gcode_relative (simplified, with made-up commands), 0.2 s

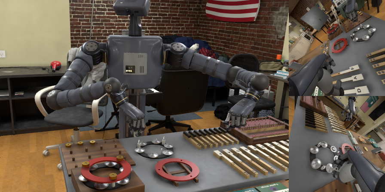R 469 -16 88, -1 0 -100, 45 89 -1, 6, tips 15 35 124, 24 56 125, 6 58 125, -10 42 59, -22 40 54. L 559 385 132, 0 0 -100, -50 87 0, 31, tips 16 -15 107, 16 -79 108, 6 -44 74, -9 -40 66, -21 -39 59. Base. Camera 1655 -98 584, -96 9 -27, 9 100 3

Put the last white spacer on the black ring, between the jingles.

T1 G91 G1 X11.7 Y22.1 Z-2.7 A0.4 B0.0 C-7.9 S0.0
T2 G91 G1 X0.0 Y0.0 Z0.0 A0.0 B0.0 C0.0 S30.6
